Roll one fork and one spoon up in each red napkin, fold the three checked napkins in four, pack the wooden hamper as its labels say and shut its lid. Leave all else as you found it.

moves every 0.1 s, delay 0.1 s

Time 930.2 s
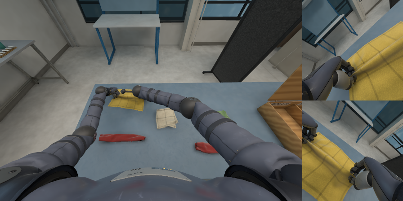C555 R483662375500600500505500600000t517544622i522558625m504558625r487553622l472555609e547592307 L429675388500600503488503401000t516456621i521442625m504443624r488445622l473443609e429616284 E500554

hold
L500501500
L500500500
L500499500
hold
Lr500501500
Lt500493498
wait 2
Lt500492497m500503499l500501500
Li499508497
L500499500
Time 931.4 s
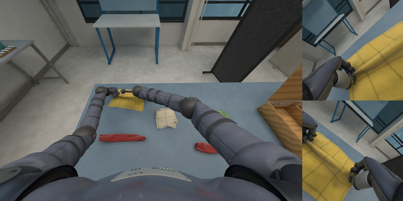C555 R483662375500600500505500600000t517544622i522558625m504558625r487553622l472555609e547592306 L429674388500600503488503401000t516456622i521442625m504443624r488446622l473444609e429616284 E500554

L500497499
L499495496499500500500
L499492494
L499491494
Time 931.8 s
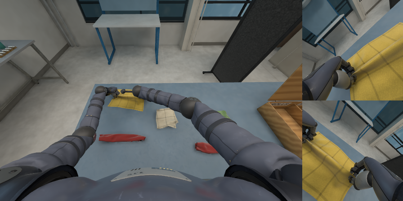C555 R483662375500600500505500600000t517544622i522558625m504558625r487553622l472555609e547592306 L429673387500600502488502401000t516456622i520442625m504443624r488446622l472445609e429616284 E500554

L499490493499499500500
L499489493
L499489493
L499489493499500500500
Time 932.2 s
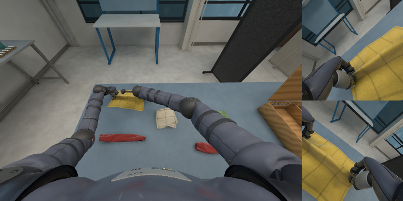C555 R483662375500600500505500600000t517544622i522558625m504558625r487553622l472555609e547592306 L428669384500600501489501401000t516456622i520442625m504443624r488446622l472445609e427618281 E500554

L499490494
L499493496499499500500
L500496497
L500498499
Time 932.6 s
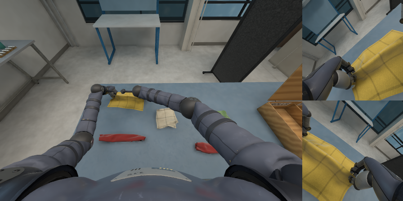C555 R483662375500600500505500600000t517544622i522558625m504558625r487553622l472555609e547592306 L428665382500600500489500401000t516456622i520442625m504443624r488446622l472445609e426619279 E500554

hold
hold
hold
R501491498500501500500 L499491499500501500500
R502483495 L499482498
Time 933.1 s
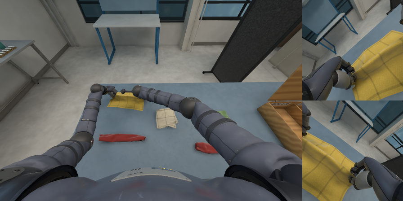C555 R483662375500600500505500600000t517544622i522558625m504558625r487553622l472555609e547592306 L428665381500600500490500401000t516456622i520442625m504443624r488446622l472445609e426619278 E500554

R502477493500501500500 L499477495500501500500
R502476490500501500500 L500476492500501500500
R500474487500501500500 L501475490500502500500
R500474484500502500500 L501475487
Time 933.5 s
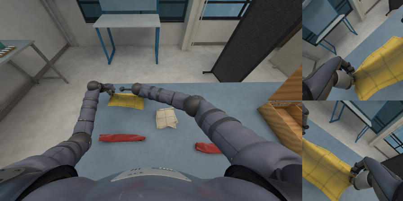C555 R484653372500600500507500600000t517544622i522558625m504558625r487553622l472555609e552591308 L427656379500600500488500401000t516456622i520442625m504443624r488446622l472445609e424619277 E500554

R499473479499502500500e511493505 L500474482499502500500
R500473474499502500500e511493504 L499473478499502500500
R499475469e509496502 L499474473500502500500e494505484
R498479466500501500500e507499501 L499477469e497507481
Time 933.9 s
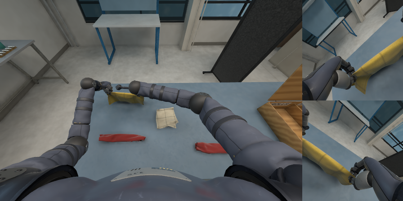C555 R484641364500600500509500600000t516544622i522558625m504558625r487553622l472555609e558588310 L428645372499600500485500401000t516456622i520442625m504443624r488446622l472445609e421620273 E500554

R498485464e504502500 L499485466e498509478
R498491465499501499500e502504498 L498491466499501500500e499509476
R498496465e500506497 L498496466e499509474
R497497465e499506496 L498497466e499508473
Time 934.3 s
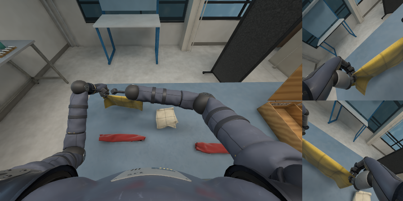C555 R483635351500600501511499599000t516544622i522558625m504558625r487553622l472555609e560589310 L427638360499600500484500401000t516456622i520442625m504443624r488446622l472445609e420623264 E500554

R498498465e499507496 L498498465
R498498465e497507496 L498498465
R497498466 L498498466e512508474
R497499467500500500500 L498499468e517509476
